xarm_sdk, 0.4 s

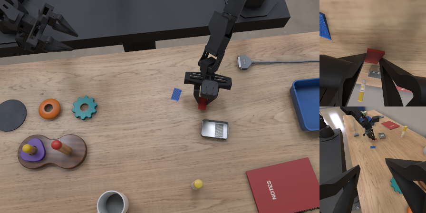R 321 -173 231, 29 80 -53, 96 -24 16, 51. L 478 216 27, 47 -14 -87, 26 96 -1, 27. Camera 788 55 894, -34 1 -94, 11 99 -3
right.set_servo_cartesian([320.6, -173.3, 231.2, 163.1, -56.5, 90.2])
right.set_gripper_position(657)
left.set_servo_cartesian([478.1, 215.6, 26.9, -179.3, 29.4, 165.0])
left.set_gripper_position(345)

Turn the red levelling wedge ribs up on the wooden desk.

right.set_servo_cartesian([372.3, -107.7, 206.6, 154.1, -55.8, 101.7])
right.set_gripper_position(567)
left.set_servo_cartesian([477.1, 194.6, 67.4, -165.5, 20.6, 182.4])
left.set_gripper_position(216)
